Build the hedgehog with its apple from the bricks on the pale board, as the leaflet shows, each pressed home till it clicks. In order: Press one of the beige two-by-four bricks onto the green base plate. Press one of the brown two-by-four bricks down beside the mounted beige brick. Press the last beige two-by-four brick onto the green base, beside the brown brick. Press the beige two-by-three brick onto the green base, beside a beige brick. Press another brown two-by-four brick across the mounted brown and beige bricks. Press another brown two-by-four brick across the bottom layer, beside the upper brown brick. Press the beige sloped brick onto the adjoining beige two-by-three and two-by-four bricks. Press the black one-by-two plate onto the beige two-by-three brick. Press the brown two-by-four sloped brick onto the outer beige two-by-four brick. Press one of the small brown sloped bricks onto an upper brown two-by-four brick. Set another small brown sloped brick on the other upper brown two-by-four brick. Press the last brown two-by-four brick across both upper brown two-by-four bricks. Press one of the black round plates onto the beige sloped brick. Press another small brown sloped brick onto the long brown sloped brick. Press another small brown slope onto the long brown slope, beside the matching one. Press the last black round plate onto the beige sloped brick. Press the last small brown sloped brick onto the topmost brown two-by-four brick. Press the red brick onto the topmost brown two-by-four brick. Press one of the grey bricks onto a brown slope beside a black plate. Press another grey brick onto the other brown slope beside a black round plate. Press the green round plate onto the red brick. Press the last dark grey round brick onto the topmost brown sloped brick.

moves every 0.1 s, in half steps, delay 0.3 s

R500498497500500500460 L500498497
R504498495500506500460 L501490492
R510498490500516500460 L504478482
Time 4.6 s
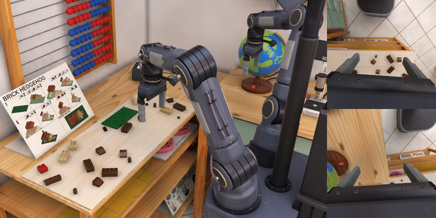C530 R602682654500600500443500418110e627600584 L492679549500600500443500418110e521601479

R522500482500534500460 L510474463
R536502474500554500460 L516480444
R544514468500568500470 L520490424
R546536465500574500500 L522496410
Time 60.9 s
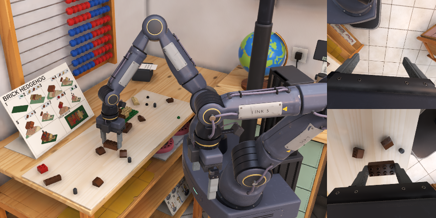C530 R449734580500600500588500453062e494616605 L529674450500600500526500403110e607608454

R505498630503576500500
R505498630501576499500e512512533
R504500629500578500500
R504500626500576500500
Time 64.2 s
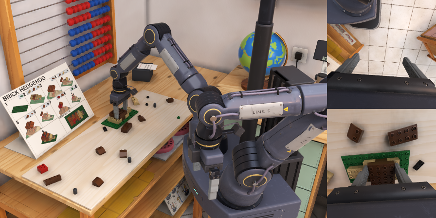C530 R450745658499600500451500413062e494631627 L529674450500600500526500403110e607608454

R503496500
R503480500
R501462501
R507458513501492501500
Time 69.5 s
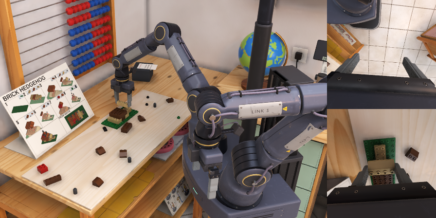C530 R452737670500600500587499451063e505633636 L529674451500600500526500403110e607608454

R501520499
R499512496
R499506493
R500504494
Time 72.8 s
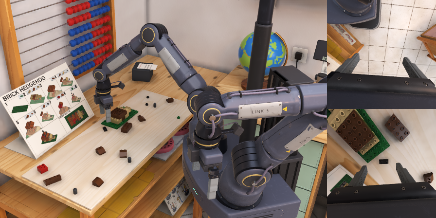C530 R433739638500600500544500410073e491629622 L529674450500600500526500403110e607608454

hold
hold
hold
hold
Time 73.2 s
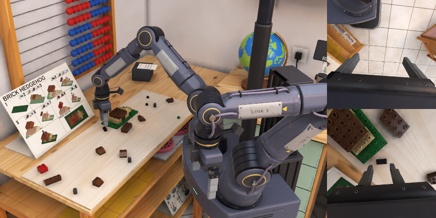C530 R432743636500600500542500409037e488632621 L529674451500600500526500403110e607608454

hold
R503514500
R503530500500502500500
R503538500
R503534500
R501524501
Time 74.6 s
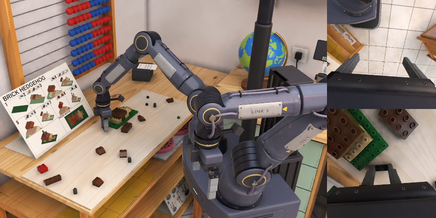C530 R432753636500600500541500409031e485638623 L529674450500600500526500403110e607608454

R501462501
R501436501
R507422504501496499500
R518434522501488499500
R529458545500480500500
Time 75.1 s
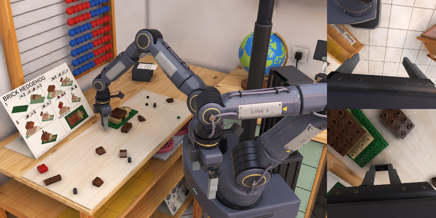C530 R432747636500600500541500409031e487635622 L529674451500600500526500403110e607608454

R541480572499472501500
R551492592500462500500
R560498603500456500500
R562498606500456500500
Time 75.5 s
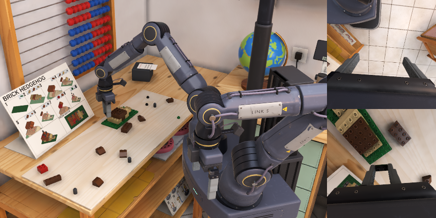C530 R436735643500600500551500414031e494628623 L529674450500600500526500403110e607608454

R560500601500458500500
R554500589500462500500
R541500566501470501500
R527502546503480500500
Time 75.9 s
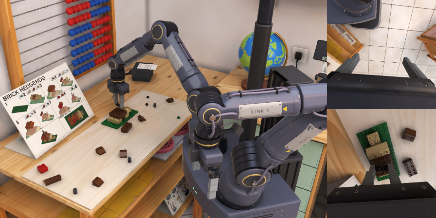C530 R449735666500600500575500434031e502630632 L529674451500600500526500403110e607608454

R512510522501490499500
R506516506
R503512500
hold
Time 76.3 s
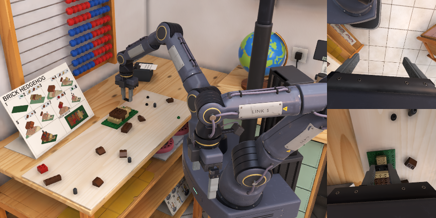C530 R456736679500600500587500450031e507633638 L529674451500600500526500403110e607608454

hold
hold
R500514497
R500530497
R500532500
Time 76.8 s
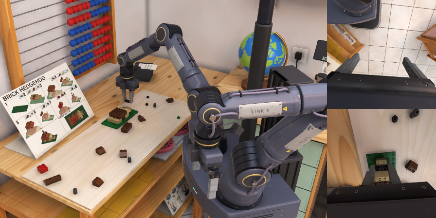C530 R457738679500600500587500451031e507635639 L529674451500600500526500403110e607608454

R500524500
R501514499
R501508499
R501506499
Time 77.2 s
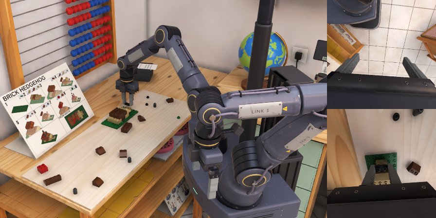C530 R456743679500600500587500451031e505638640 L529674451500600500526500403110e607608454

R501506499
R501510499
R501512499
R501510499
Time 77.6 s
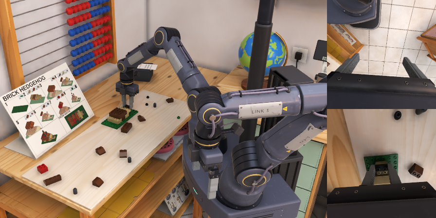C530 R456746679500600500587500451031e505639641 L529674451500600500526500403110e607608454

hold
hold
R501504499
R501500499500500500510
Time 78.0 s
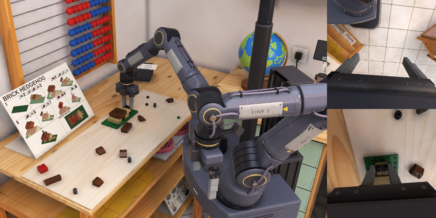C530 R456746679500600500587500451031e505640641 L529674450500600500526500403110e607608454

R501498499500500500509
hold
hold
hold
hold
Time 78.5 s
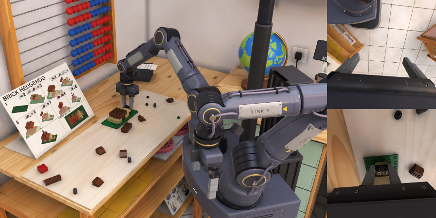C530 R456746679500600500587500451031e505640641 L529674451500600500526500403110e607608454

R501494499
R501482499
R500466497
R496454487500504500500
R489452474500510500539
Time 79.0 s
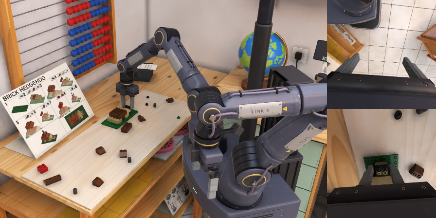C530 R456746679500600500587500451040e505640641 L529674451500600500526500403110e607608454

R477468450500520500500
R469490427500530500500e488476476
R459498404500540500500
R452498391500546500500
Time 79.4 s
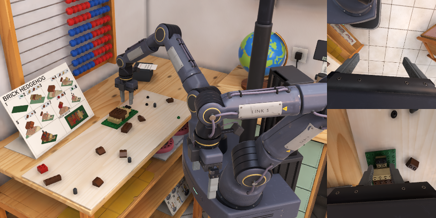C530 R455738677500600500585500448040e506634638 L529674451500600500526500403110e607608454

R449496386500546500500
R449496383499548501500
R451498384499548501500
R450498387500548500500
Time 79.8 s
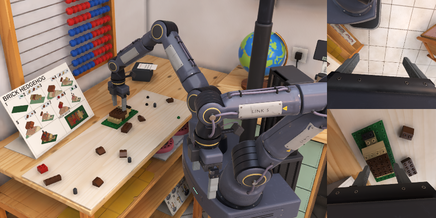C530 R446737658500600500568500426067e501629630 L529674451500600500526500403110e607608454

R449498383500548500500
R450498390500548500500
R450498390500548500500
R449498386500548500500
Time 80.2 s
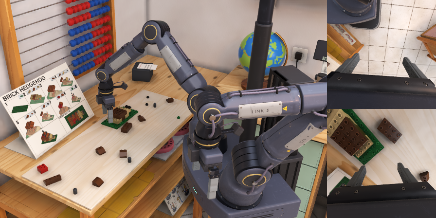C530 R435736632500600500537500407079e492626619 L529674451500600500526500403110e607608454

R450498387499548501500
R451498384499548501500
R450498387500546500500
R450498387500548500500
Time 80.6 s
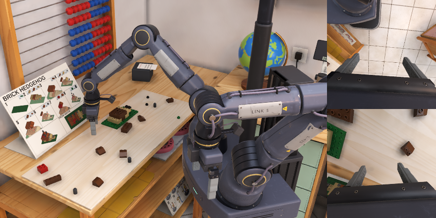C530 R424736608500600500502500400079e483626606 L529674450500600500526500403110e607608454

R449498386499548501500
R449498388499546501500
R450498390500546500500
R452500391500548500500
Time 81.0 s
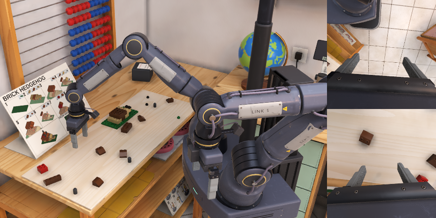C530 R412736583500600500466500406079e474630590 L529674450500600500526500403110e607608454

R454500397500544503500
R460500408500538503500
R469510427499530501500
R480524453500520500500
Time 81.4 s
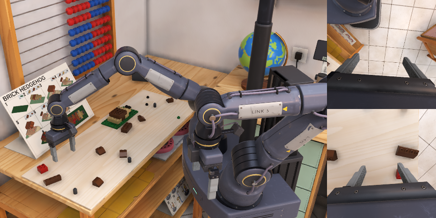C530 R401736558501600500435500424079e467639573 L529674450500600500526500403110e607608454

R489530477500510500500
R497528494
R501516501
R501504501499500501500
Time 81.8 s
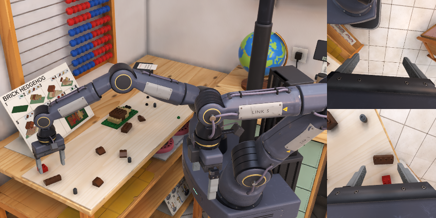C530 R394739542500600500420500441079e464650561 L529674450500600500526500403110e607608454

hold
hold
hold
hold
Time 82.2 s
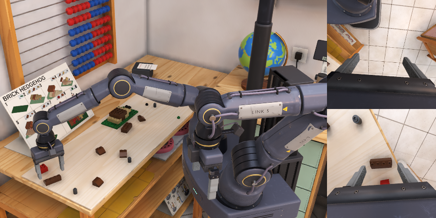C530 R393743541500600500419500442079e463653560 L529674450500600500526500403110e607608454

R503498503
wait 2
R501500501
hold
R501502501
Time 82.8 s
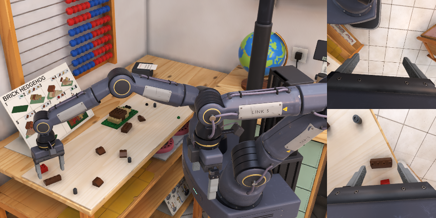C530 R393743541500600500419500442079e463653561 L529674450500600500526500403110e607608454

R501514501
R503526503500502500500
R501534501
R501532501
R501522501
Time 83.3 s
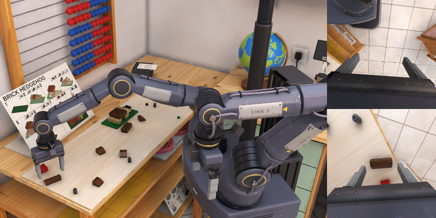C530 R393744542500600500419500442079e463654561 L529674450500600500526500403110e607608454

R503512500500500500460
R501504499500500500460
R500498500500500500460
R501498501
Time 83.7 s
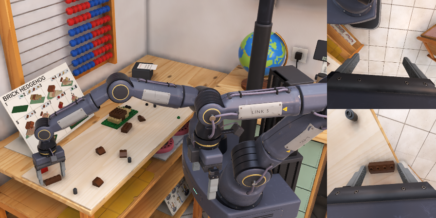C530 R393751542500600500418500442079e461658560 L529674450500600500526500403110e607608454

hold
R501498501500500500460
R501494501500500500490
R503480500500500500490
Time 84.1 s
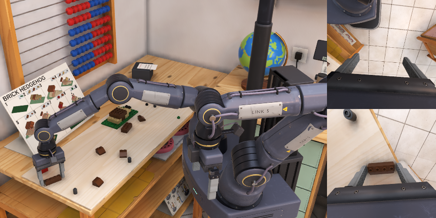C530 R393752542500600500418500442066e461659560 L529674450500600500526500403110e607608454

R503460503500498500490
R508436514500492500500
R515420530500484500500
R525434556500472500500
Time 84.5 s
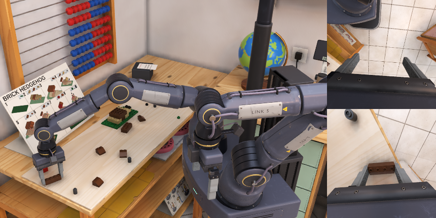C530 R393750542500600500418500442062e462658560 L529674450500600500526500403110e607608454

R538460583500458500500
R545482606500446500500
R551492617500438500500e527450593
R554498620501436499500
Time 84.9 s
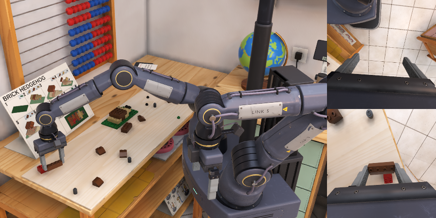C530 R396736548500600500426500433062e465645565 L529674450500600500526500403110e607608454

R555500622501436499500
R554498617499436499500
R554498620499434499500
R552498619500436500500
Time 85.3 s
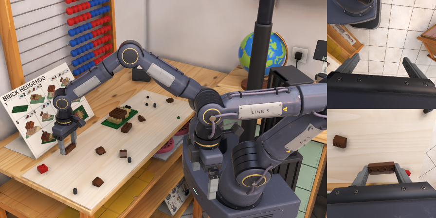C530 R406734573499600500462500407062e472633584 L529674450500600500526500403110e607608454

R554500620501436499500
R554498620501436499500
R554498620500436500500
R552498619500436500500
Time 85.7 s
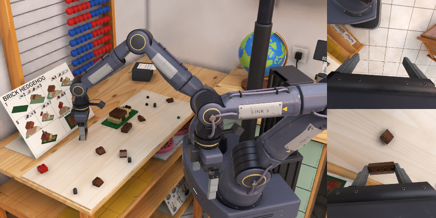C530 R418734599500600500510500400062e480628602 L529674450500600500526500403110e607608454

R552500616500436500500
R551498612501440501500
R547498604501444501500
R535498577500456500500
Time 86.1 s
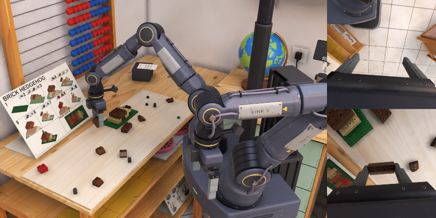C530 R429734625500600500555500417062e490627617 L529674450500600500526500403110e607608454

R526502553501470499500
R513512526503484500500
R504518507
R501512501
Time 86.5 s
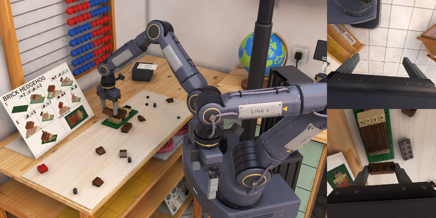C530 R439734647500600500584500445062e498628627 L529674451500600500526500403110e607608454

hold
hold
R503498497499500501500
hold
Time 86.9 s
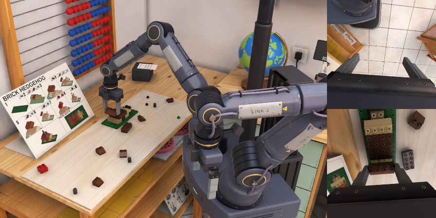C530 R440737650500600501587500451062e498630629 L529674451500600500526500403110e607608454

R501498499
hold
hold
R500498497
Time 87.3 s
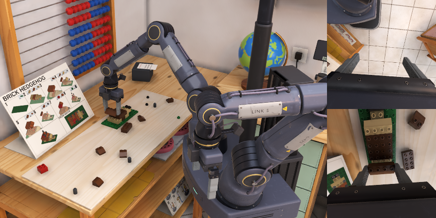C530 R440737650499600500587501451062e498630629 L529674451500600500526500403110e607608454

hold
hold
hold
R501514499
R501528499
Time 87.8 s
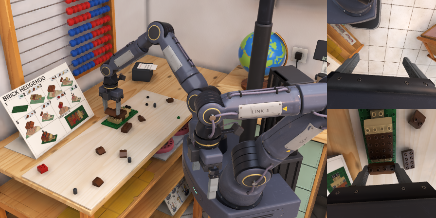C530 R440737650499600500587501451062e498630629 L529674451500600500526500403110e607608454

R503528500
R503520500
R504512502
R506506506
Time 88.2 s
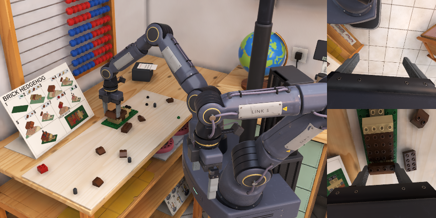C530 R440741650500600500587500451062e497632629 L529674451500600500526500403110e607608454

R504504504
R503504500
R501506499
R501508499
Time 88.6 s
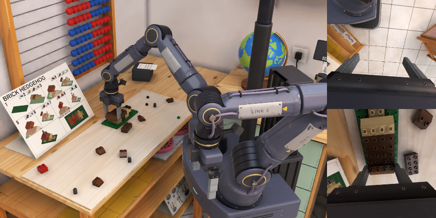C530 R440744651499600500587501451062e496633630 L529674451500600500526500403110e607608454

R501512499
R501516499
R501516499
hold
